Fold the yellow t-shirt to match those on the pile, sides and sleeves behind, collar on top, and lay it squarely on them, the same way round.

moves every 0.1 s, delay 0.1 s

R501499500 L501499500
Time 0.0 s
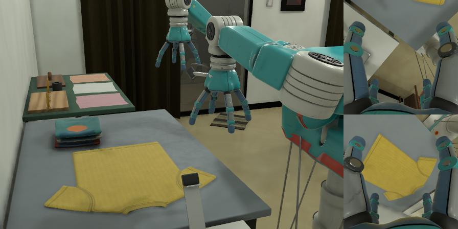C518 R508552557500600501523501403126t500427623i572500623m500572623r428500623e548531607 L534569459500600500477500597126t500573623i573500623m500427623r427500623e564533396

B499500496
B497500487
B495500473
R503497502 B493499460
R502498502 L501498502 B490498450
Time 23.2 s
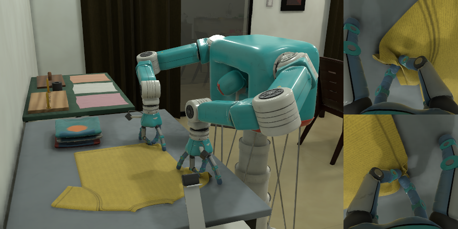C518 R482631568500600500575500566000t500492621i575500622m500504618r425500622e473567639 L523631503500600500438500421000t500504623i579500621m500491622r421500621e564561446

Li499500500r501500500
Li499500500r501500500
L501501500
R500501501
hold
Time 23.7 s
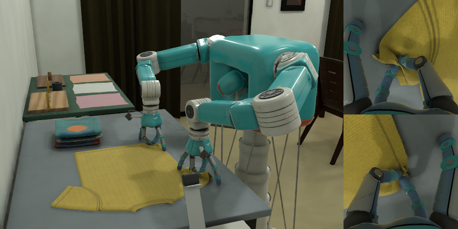C518 R482631568500600500575500566000t500492621i575500622m500504618r425500622e473567639 L523631503500600500438500421000t500504623i575500622m500491622r424500622e564561446

hold
R500500500 L500498500500501500500
R500498500501500501500 L499495500500502500500
R500497500501501501500 L498492499500502500500
R500496500500502500500 L498490499500502500500
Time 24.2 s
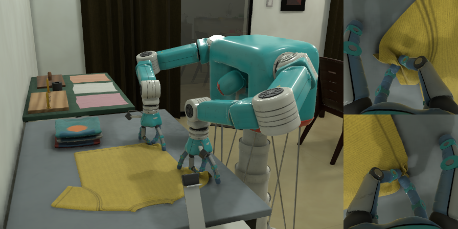C518 R482631568500600501575500566000t500492621i575500622m500504618r425500622e473566639 L523630503500600500437500423000t500504623i575500622m500491622r425500622e564560446

R499494500500502500500 L498489499500502500500
R499494499500502500500 L497489499500503499500
R499494499500503500500 L495489498500504499500
R498494499500504500500 L494488498501504500500
R497493499501504499500 L493488497501504500500
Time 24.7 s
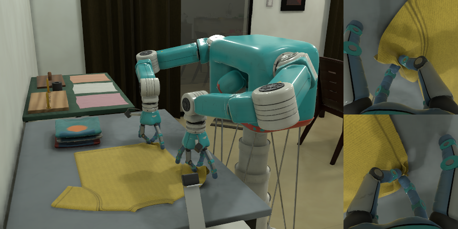C518 R481629567500600501578500563000t500492621i575500622m500504618r425500622e473565639 L521624502501600500432501426000t500504623i575500622m500491622r425500622e563557446

R498493499501505499500 L493488497501506499500
R497494499500506499500 L491488496501507499500
R497494499501506499500 L490488496501507499500
R496494499501506498500 L489488496501508499500
R496494498501507498500 L487489495501509498500
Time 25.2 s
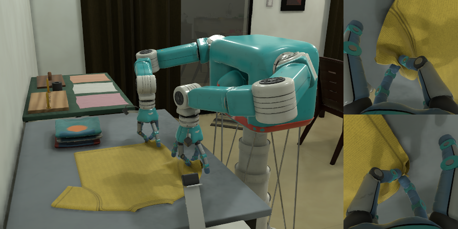C518 R479626567502600502584497554000t500492621i575500622m500504618r425500622e473564638 L516618500502600502424503435000t500504623i575500622m500491622r425500622e562554446

R495495498501509498500 L486490495501510498500
R495495498501509498500 L485491495502510498500
R494495498502509497500 L485492494502511497500
R493496498502510496500 L484493494502512497500
R494497498501510496500 L483495493502512497500
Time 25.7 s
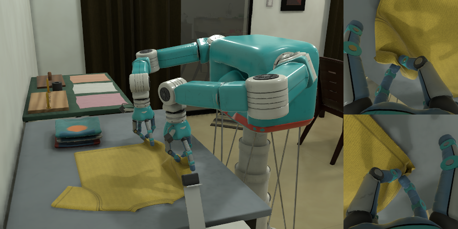C518 R476623565508600504592491539000t500492621i575500622m500504618r425500622e473563636 L507614497508600504413509452000t500504623i575500622m500491622r425500622e559552448

R494497498501510496500 L483496494501512496500
R494497498501510496500 L483498494501512496500
R494498498501510495500 L483499494501512496500
R494499498501510495500 L483501493501512495500
R494500498501510495500 L483502494501512495500
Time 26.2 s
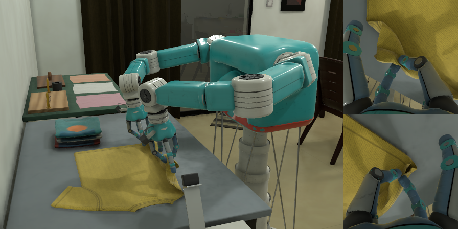C518 R472623564518598504596482520000t500492621i575500622m500504618r425500622e474564634 L498613493517598505405518473000t500504623i575500622m500491622r425500622e551553453

R494500498501509495500 L484503494501511495500
R494500498501509496500 L485505494501510495500
R495501499500509496500 L487506495500510496500
R496502499500508495500 L487506496500510496500
R496502499500507496500 L488507496500509496500
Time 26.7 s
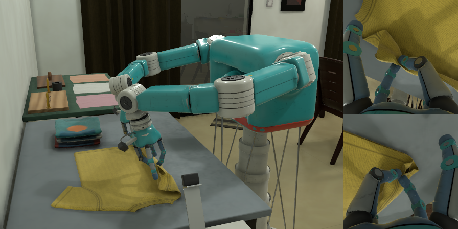C518 R469624563527596501596473503000t500492621i575500622m500504618r425500622e474566632 L489616489527596502404527493000t500504622i575500622m500491622r425500622e542555460

R496502499500506497500 L490508496500507497500
R497502499500506497500 L491508497499506497500
R497502499500505497500 L492508497499506497500
R497502500499504497500 L493508498500506498500
R498502500499504498500 L494508498500505498500
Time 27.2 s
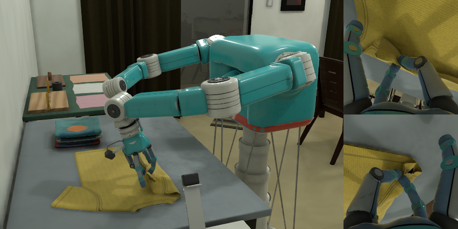C518 R467625562533594498594467493000t500492621i575500622m500504618r425500622e475568631 L483621487534594498406534506000t500504622i575500622m500491622r425500622e535558469

R499502500500503499500 L496507498499504498500
R499502500500502498500 L497507499499503499500
R500502500500502498500 L497507499500502499500
R500501500500502499500 L498507499500502499500
R500501500 L499505499500502499500
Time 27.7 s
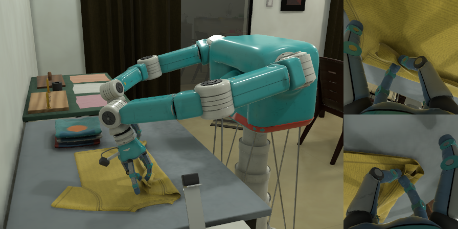C518 R466627561537593496592463488000t500492621i575500622m500504618r425500622e476569630 L481626486536593496408537512000t500504622i575500622m500491622r425500622e531561474

R500501499500501500500 L499504500
L500502500
hold
hold
hold
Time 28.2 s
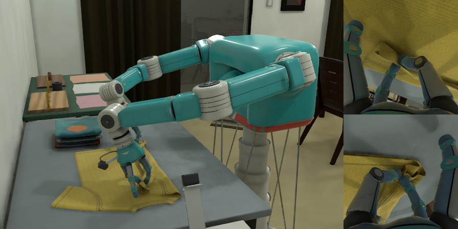C518 R466628561537593495592463487000t500492621i575500622m500504618r425500622e476570630 L480628486537593495408537513000t500504622i575500622m500491622r425500622e530563476

Rt500521484i502500499m500474478r498500499 L500499500t500476480i502500499m500533470r498500499
R500498500t500507493i510500495m500490492r491500495 L499498500t500493492i510500495m500516487r491500495
R498497500500500501500t500490501i513500493m500512503r486500492 L498497501500501501500t500515500i514500492m500491499r486500492
R497497500t500484502i516500490m500520505r484500490 L498497501t500521500i516500490m500481501r484500490
R497497500500499502500t500483503i513500491m500524506r486500490 L497497501500500502500t500524502i513500491m500477503r486500490
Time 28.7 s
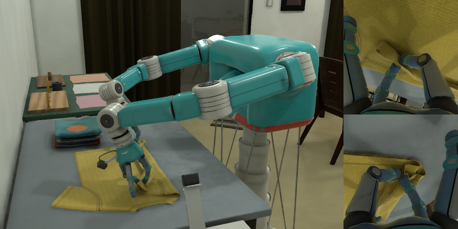C518 R465628561536593495592464487004t500489620i585500617m500506618r416500617e476569629 L479628486536593495408537514006t500510621i585500617m500491620r416500617e530563477

R496496499500499503500t500490502m500516504r490500493 L495496502500500503500t500515501m500483503
R495495499500499503500i505500496m500507501r495500496 L494495502500500503500t500505501i505500496m500493501
R494495499500499503500m500501500 L494495502501500503500m500499500r497500498
R493494499500499503500t500501500 L493494501501500503500
R493493499501499504500 L493493501501500504500
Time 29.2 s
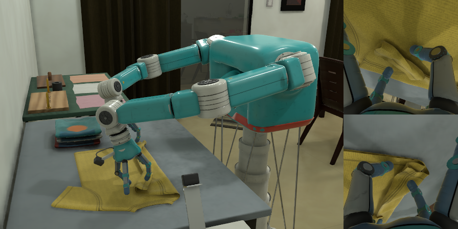C518 R462626560532595496594468489036t500475623i596500609m500525623r404500609e476568628 L476626487532595496406532514043t500528623i596500609m500472623r404500608e529562477

R492493499501499504500 L492493501500501504500
R492493498500499504500r499500500 L492492500500501504500
R491492498500499505500 L491492501501500504500
R491491498501499505500 L491491500501500505500
R491490498501499504500 L491491500501501505500
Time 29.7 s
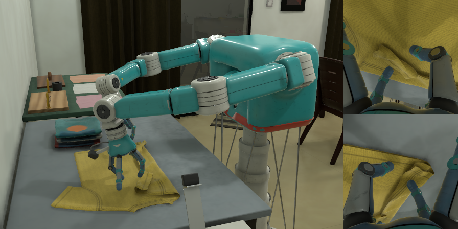C518 R456623559524597497597476490035t500476623i596500609m500524623r404500608e475564626 L471623487524597496404525515042t500528623i596500609m500472623r403500608e529560478

R491490497500499505500r499500499 L491490499501501505500
R491491497500499505500 L491490499501500505500
R492490497500499505500 L491490497500500505500
R492489497501499505500 L491490496500500504500
R492490497501499505500 L491490495501500504500
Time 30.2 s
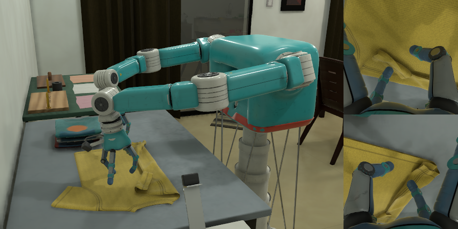C518 R451618557515599498598485492035t500476623i596500609m500524623r405500610e476560624 L465618486515599497402516516042t500528623i596500609m500472623r403500608e528557478

R492491496500498504500 L491491495501501505500
R492491496500498504500 L492491494501501505500
R493492496501499505500 L492491494501500505500
R493492496501499505500 L493491493500500504500
R494492496500499504500 L493492492500501504500
